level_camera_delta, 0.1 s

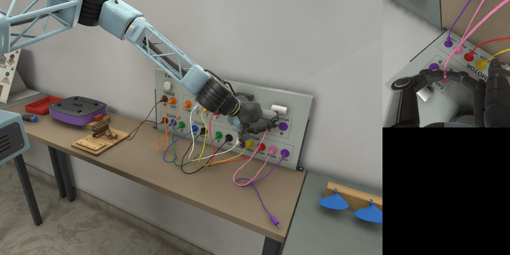R 274 435 862, 73 57 37, -68 61 41, 4, tips 0 -18 159, 30 106 171, 0 10 161, -30 94 177. Camera 601, 1 45 89, 100 -2 0

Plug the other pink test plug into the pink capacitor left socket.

R503500506500500500496t500511493i500501499m500483489r500500500
